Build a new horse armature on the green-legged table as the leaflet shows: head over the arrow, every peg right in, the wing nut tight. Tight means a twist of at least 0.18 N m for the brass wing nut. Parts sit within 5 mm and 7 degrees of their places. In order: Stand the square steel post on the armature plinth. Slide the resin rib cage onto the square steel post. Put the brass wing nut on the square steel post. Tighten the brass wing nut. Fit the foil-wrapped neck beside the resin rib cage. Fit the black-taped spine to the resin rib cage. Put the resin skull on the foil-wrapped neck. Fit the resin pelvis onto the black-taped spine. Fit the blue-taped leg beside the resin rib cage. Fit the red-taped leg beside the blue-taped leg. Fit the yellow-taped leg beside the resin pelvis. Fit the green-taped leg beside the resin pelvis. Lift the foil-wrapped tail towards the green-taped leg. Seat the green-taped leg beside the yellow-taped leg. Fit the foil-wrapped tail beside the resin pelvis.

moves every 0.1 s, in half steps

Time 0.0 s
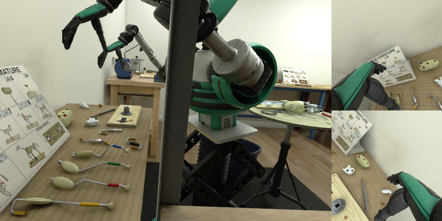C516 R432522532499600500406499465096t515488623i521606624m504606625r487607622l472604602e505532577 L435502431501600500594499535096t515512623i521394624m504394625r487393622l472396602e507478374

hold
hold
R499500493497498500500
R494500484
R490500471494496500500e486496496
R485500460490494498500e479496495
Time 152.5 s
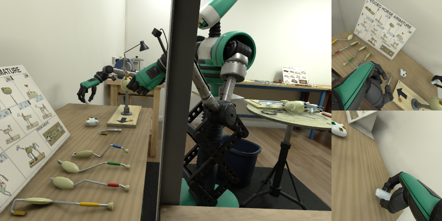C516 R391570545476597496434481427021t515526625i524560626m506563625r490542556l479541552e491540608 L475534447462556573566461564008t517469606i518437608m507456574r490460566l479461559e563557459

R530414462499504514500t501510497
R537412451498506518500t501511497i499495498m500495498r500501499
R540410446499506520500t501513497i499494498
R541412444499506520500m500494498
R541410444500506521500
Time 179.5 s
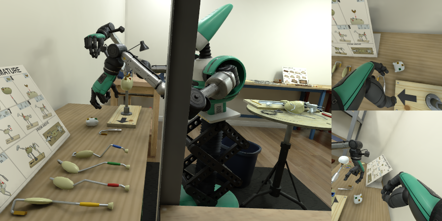C516 R414508517502592460466463413000t516541623i524550625m506550624r490542560l478541555e468530599 L441555467520584551578455544069t515495624i524411625m506411625r490460566l479461560e526544441

R425524548 L433550530478520512500
R434520543497502503500 L429556529479518519500
R451514533497502503500 L432558526480516523500
R469510522 L438552523483514523500
L454540520488510519500
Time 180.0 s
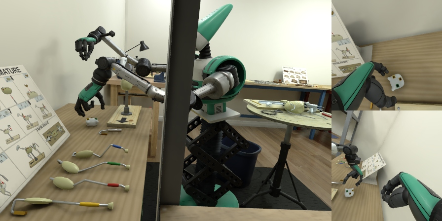C516 R400512525501591458466460415000t516541623i524550625m506550624r490542560l478541555e468526598 L424569472513593534589474537069t515495624i524411625m506411625r490460566l479461560e519545449

R498502507 L471528515492506515500
L487514509
hold
L500502503
hold
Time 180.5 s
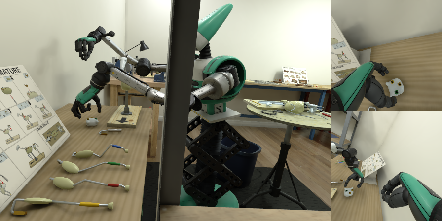C516 R400512525500591458466460415000t516541623i524550625m506550624r490542560l478541555e468526599 L421571473509594532591479537069t515495624i524411625m506411625r490460566l479461560e519547450

hold
L503506506
L502514509
L505526512
L505532514
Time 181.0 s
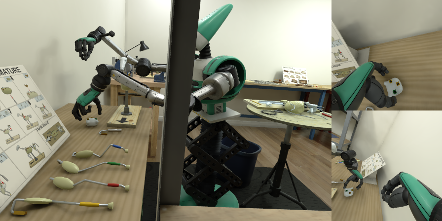C516 R400512525500591458466460415000t516541623i524550625m506550624r490542560l478541555e468526599 L422575474509594532591479536069t515495624i524411625m506411625r490460566l479461560e519548450

L505534514
L504530513
L504524510
L504518510
L504514507
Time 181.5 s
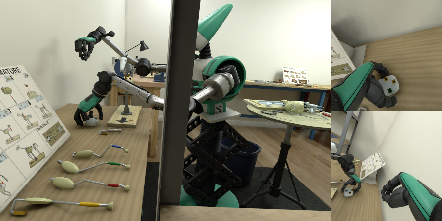C516 R400512525500591458466460415000t516541623i524550625m506550624r490542560l478541555e468526599 L422581477509594532591479537069t515495624i524411625m506411625r490460566l479461560e521552451

L503510506
hold
hold
Lt500496501i500503500m500503501
Lt500493501i500505500m500505501
Lt500494500i500505500
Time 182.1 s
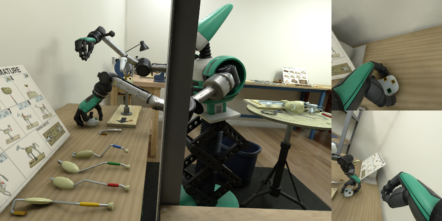C516 R400512525500591458466460415000t516541623i524550625m506550624r490542560l478541555e468526599 L422581477508595531591480537064t515492625i524413625m506413625r490460566l479461560e521552451

Li500505500m500505500
Lt500497500i500505500m500505500
Lt500496500i500505500m500505500
Lt500496500i500505500m500505500
Lt500496500i500505500m500505500
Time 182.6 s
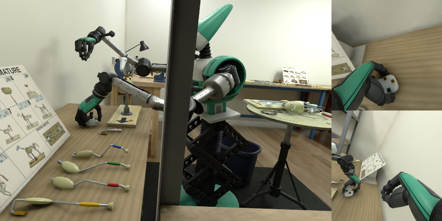C516 R400512525500591458466460415000t516541623i524550625m506550624r490542560l478541555e468526599 L422582477509595531591480537052t515487625i524420625m507419625r490460566l479461560e521552451

Lt500496500i500505500m500505500
Lt501500500i500501500m499500500
Lt500494500i500502500m500501500r500500499
Lt501489498i499504499m500503499r500500497l501500497
Lt501486498i499505499m500505499
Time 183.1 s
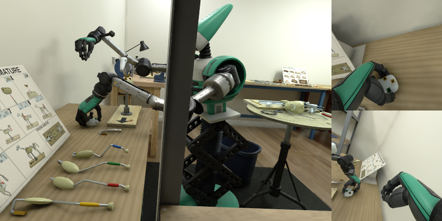C516 R400512525500591458466460415000t516541623i524550625m506550624r490542560l478541555e468526599 L422582477509594532591479536048t515485625i524423625m506422625r490460565l479461559e521552451

Li499506499r500500497
Lt500487498i500508499m500507499r500500497l501500497
Lr500500497
Lr500500497
Lr500500497l500500498
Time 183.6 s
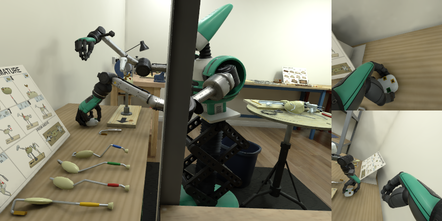C516 R400512525500591458466460415000t516541623i524550625m506550624r490542560l478541555e468526599 L422582477509594532591479537047t515484624i524423625m507422625r491460561l480461555e521552451

R505504506 L503498503
R508510515499498499500 L503494503
R514520528497496494500 L501480501500502500500t501487498i499507499r499499498l500499498
R522530542496494490500 L500462503
R529540557496492487500 L500442503501502501500
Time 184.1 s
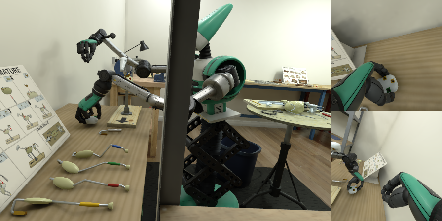C516 R402515529504590457467461414000t516541623i524550625m506550624r490542560l478541555e468531602 L422578477509594532591479536047t515484624i524423625m507422625r490460558l479460552e520551451

R533546564495490486500 L498422504504504504500
R537550569494488484500 L497404503508506506500r500498499l500499499
R539550567494488484500 L496392504511510506500
R537548566495488486500 L494388505514512506500
R533544561495488486500 L494386505515512508500
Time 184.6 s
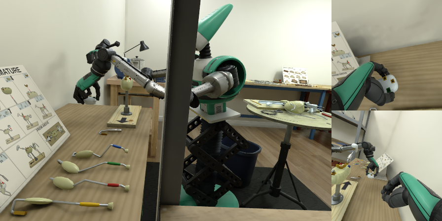C516 R411527545519587454470461413000t516541623i524550625m506550624r490542560l478541555e472543614 L421554477507592538594481528047t515484624i524423625m507422625r490458556l478459551e516542451

R528536550496490487500 L493388504515512511500
R521526535498494491500 L493388504515512511500
R514514522497496494500 L493388504515512511500
R508508512 L493386504516512509500
L497394511514512509500
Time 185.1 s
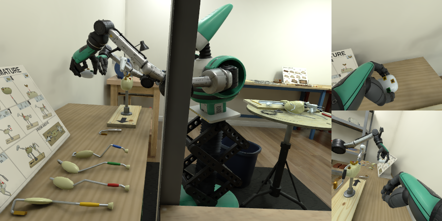C516 R416532553527584453472460413000t516541623i524550625m506550624r490542560l478541555e475548618 L418525478504586550598486516047t515484624i524423625m507422625r490458556l478459551e511527455

L500406524511512509500
L507428547509512508500
L516450572505512506500
L523472592503512506500
L528486604501512504500t502487498r500499499l500499500e494512505
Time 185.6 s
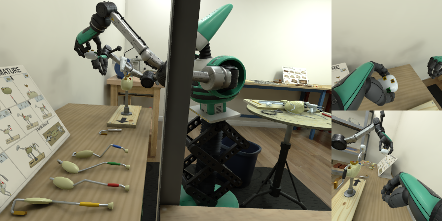C516 R416532553527584453472461413000t516541623i524550625m506550624r490542560l478541555e475548618 L420508491505583555600491504047t515484624i524423625m507422625r490458556l478459551e507520461

L534494610499512501500e500510500
L538502608494510500500e499508501
L545512604490508498500e501508499
L554524599488504495500e503506495
L560534594485502492500e502506496
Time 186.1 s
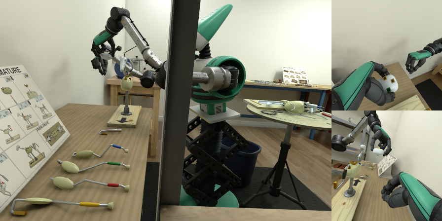C516 R416532553527584453472461413000t516541623i524550625m506550624r490542560l478541555e475548618 L430509517509586550600491498047t515484624i524423625m507423625r490457556l478458551e507521462

L564540590481500490500e500502500
L564542590479498489500e500488500
L564540590479498489500e503466497
L563544586481500490500e503460500
L557542575482500492500e500470508
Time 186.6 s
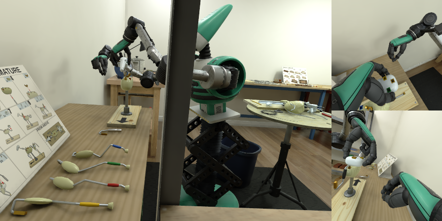C516 R416532553527584453472461412000t516541623i524550625m506550624r490542560l478541555e475548618 L447520538516592535598482501047t515484624i524423625m507423625r490457556l478458551e506516464

L543542560486500494500e497490511
L529542541492500494500
L516534524495500497500
L507524510
L504514504
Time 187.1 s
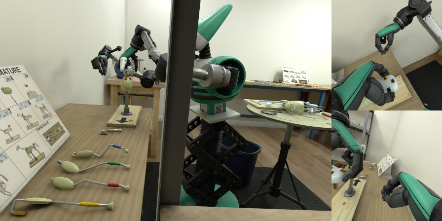C516 R416532553527584453472461413000t516541623i524550625m506550624r490542560l478541555e475548618 L454529547520594528598479503047t515484624i524423625m507423625r490457556l478458551e505515468

L501506501
hold
hold
L501502504
L501506504
L501510504
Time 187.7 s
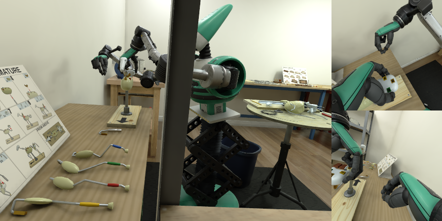C516 R416532553527584453472461413000t516541623i524550625m506550624r490542560l478541555e475548618 L454530547520594528598479502047t515484624i524423625m507423625r490457556l478458551e505516467

L501512501
L501512501
L503512503497500500500
L501512504
L501514504
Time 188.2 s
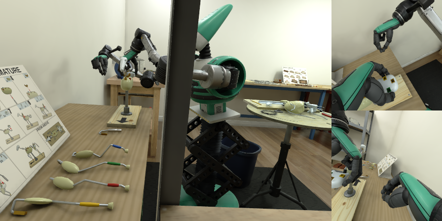C516 R416532553527584453472461413000t516541623i524550625m506550624r490542560l478541555e475548618 L454533547520594527598479503047t516484624i524423625m507423625r490457556l478458551e505517467

L501514504
L501514501
L501512501499500501500
L501510504
L501506504
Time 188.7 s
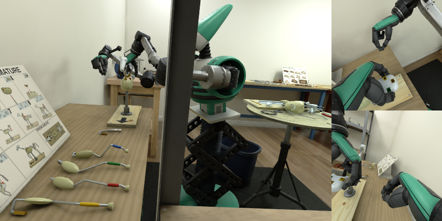C516 R416532553527584453472461413000t516541623i524550625m506550624r490542560l478541555e475548618 L454536547519595526598479503047t516484624i524423625m507423625r490457556l478458551e505519466

hold
Lt500487498m499507498
hold
hold
Lt500493499i500504500m500504499
Lt500499500i500501500m501500500
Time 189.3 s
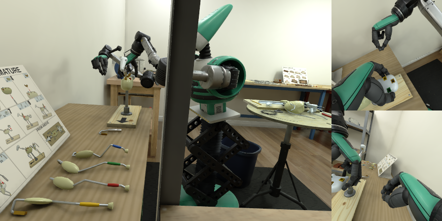C516 R416532553527584453472461413000t516541623i524550625m506550624r490542560l478541555e475548618 L454536547519595526598479503047t516485624i524423625m506423625r490457556l478458551e505519466

Lt500501500i500499500m500499500
Lt500501500i500498500m500498500
Lt500501500i500497500m500497500
Lt500502500i500497500m500497500
Lt500508500i500492500m500492500r500501502l500501501
Lt499508500i500491500m500492500r500502506l501503503
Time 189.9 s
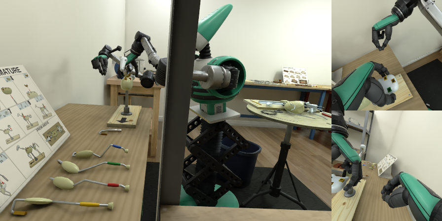C516 R416532553527584453472461413000t516541623i524550625m506550624r490542560l478541555e475548618 L454536547519595526598479503060t516491624i524416625m506416625r490458557l478458551e505519466

Lr500501505l501503504
Lm500497500r500501503l501502506
Lr500502504
hold
Ll500500502
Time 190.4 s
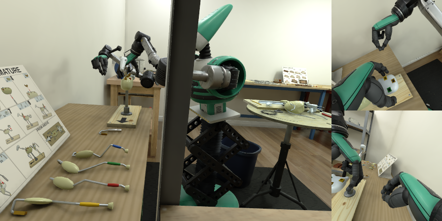C516 R416532553527584453472461413000t516541623i524550625m506550624r490542560l478541555e475548618 L454536547519595526598479503069t515495624i524411625m507412625r490461564l479461558e505519466

Lr500500502l500500502
hold
Lr500499501
R504498504501500501500t501502500i500499500m499500500r500499501 Lr500499501
R508494503503498506500t500495501i501506501m500507501r500500502l501499502
R518486505502498514500t500487501i502516502m500516501r500500503l501498503
R528476507503496521500t500484501i500513500m501517501r500501503l500499504 L500498503
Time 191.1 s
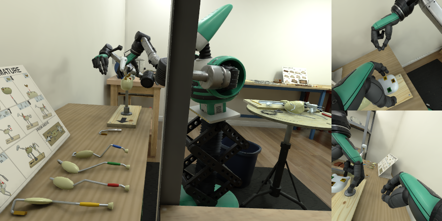C516 R417531553524586455474461412004t516537624i525555626m506556625r490541562l479540556e475548619 L454536547519595526598479503069t515495624i524411625m507412625r490460566l479461559e505519466

R536468511504494529500t500487500i499512499m500513500r500500502l500499503 L498488504
R542462511505492533500i499507499r500500502e503492519 L497474505
R543460510507492534500t499498500 L496462498500498500500
R541462509505494533500r500499501 L495456486501492499500e509476484
R535468509504494529500r500499501 L496456466501486499500e519462467
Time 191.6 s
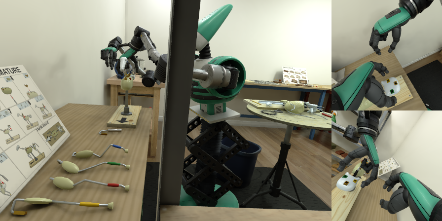C516 R426522555501592460490460409029t515525624i524569626m506569625r490541565l478539559e477548625 L453529546519594527598479505069t515495624i524411625m507412625r490460566l479461559e505515467

R527478506503496519500 L499460442504480499500e527466449
R517486504502498511500r500499501 L496466426506478497500e530484441
L485468417504482496500
L466472426503488495500
L445478445504496496500
